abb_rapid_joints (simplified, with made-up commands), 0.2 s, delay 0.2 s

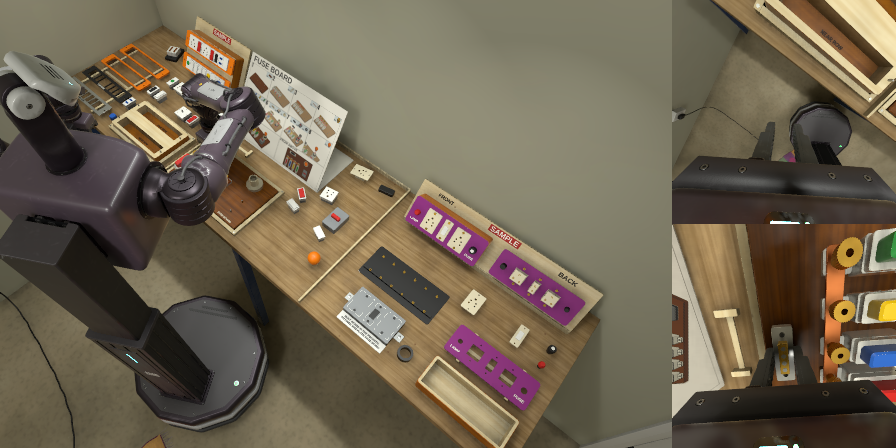R joints 87 8 -114 66 -66 7 -90, 542 -41 40, 0 0 -100, -86 50 0, 25. L joints 109 70 -121 111 -75 1 -50, 420 344 130, 0 0 -100, 0 -100 0, 24. Torso joints 809. Base. Camera -430 -647 1270, 52 10 -85, 20 -98 0
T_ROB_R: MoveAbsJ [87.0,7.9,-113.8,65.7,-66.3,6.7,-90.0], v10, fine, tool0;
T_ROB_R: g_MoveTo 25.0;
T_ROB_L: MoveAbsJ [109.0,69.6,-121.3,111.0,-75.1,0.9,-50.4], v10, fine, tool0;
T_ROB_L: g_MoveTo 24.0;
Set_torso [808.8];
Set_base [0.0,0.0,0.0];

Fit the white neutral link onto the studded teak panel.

T_ROB_R: MoveAbsJ [86.1,7.8,-114.1,65.1,-65.4,6.4,-90.3], v40, fine, tool0;
T_ROB_R: g_MoveTo 0.0;
T_ROB_L: MoveAbsJ [109.0,69.5,-121.3,111.0,-75.1,0.9,-50.4], v10, fine, tool0;
Set_base [0.0,0.1,0.0];
